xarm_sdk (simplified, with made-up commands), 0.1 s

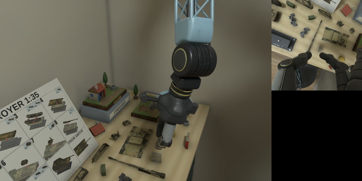R 254 476 143, 17 23 -96, 97 -22 12, 24, tips 0 -29 175, 30 123 158, 0 19 176, -30 123 158. Camera -302 631 610, 88 -13 -47, -15 -99 -1
arm.set_servo_cartesian([254.1, 475.7, 143.2, 172.7, -14.9, 79.4])
arm.set_gripper_position(135)
arm.move_thumb(0.0, -28.7, 174.8)
arm.move_index(30.3, 123.2, 157.9)
arm.move_middle(0.0, 18.8, 176.4)
arm.move_ring(-30.3, 123.2, 157.9)

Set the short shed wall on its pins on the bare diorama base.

arm.set_servo_cartesian([273.7, 473.7, 132.1, 172.5, -11.8, 71.0])
arm.set_gripper_position(144)
arm.move_thumb(0.0, -26.2, 174.9)
arm.move_index(30.3, 123.7, 157.6)
arm.move_middle(0.0, 20.4, 176.5)
arm.move_ring(-30.3, 123.7, 157.6)
